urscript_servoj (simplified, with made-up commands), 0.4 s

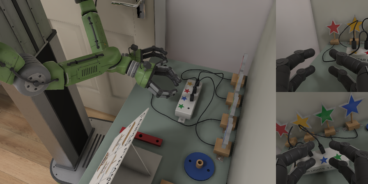R joints -59 -34 49 57 83 68 7, 455 19 101, 95 -5 -32, -14 -95 -27, 25, tips 18 -21 146, 18 21 146, -18 21 147, -18 -21 146. L joints -55 -39 21 72 56 86 1, 381 182 78, 96 27 -6, 26 -95 -18, 25, tips 19 20 146, 18 -21 146, -18 -21 147, -18 21 147. Torso joints 815. Base. Camera 545 -598 782, -24 62 -75, 96 28 -7
right: servoj([-1.0271, -0.5906, 0.8590, 0.9973, 1.4483, 1.1939, 0.1302])
right: rq_move(203)
right: set_thumb([0.018, -0.021, 0.146])
right: set_index([0.018, 0.021, 0.146])
right: set_middle([-0.018, 0.021, 0.147])
right: set_ring([-0.018, -0.021, 0.146])
left: servoj([-0.9591, -0.6857, 0.3718, 1.2637, 0.9800, 1.5039, 0.0126])
left: rq_move(205)
left: set_thumb([0.019, 0.020, 0.146])
left: set_index([0.018, -0.021, 0.146])
left: set_middle([-0.018, -0.021, 0.147])
left: set_ring([-0.018, 0.021, 0.147])
set_torso([0.815])
set_base([0.000, 0.000, 0.0000])

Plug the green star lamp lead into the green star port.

right: servoj([-1.0570, -0.5755, 1.0107, 1.0151, 1.7752, 1.5357, -0.0167])
right: rq_move(202)
right: set_middle([-0.018, 0.021, 0.146])
right: set_ring([-0.018, -0.022, 0.147])
left: servoj([-0.9586, -0.6860, 0.3721, 1.2640, 0.9808, 1.5028, 0.0126])
left: rq_move(204)
set_base([0.000, 0.000, -0.0001])
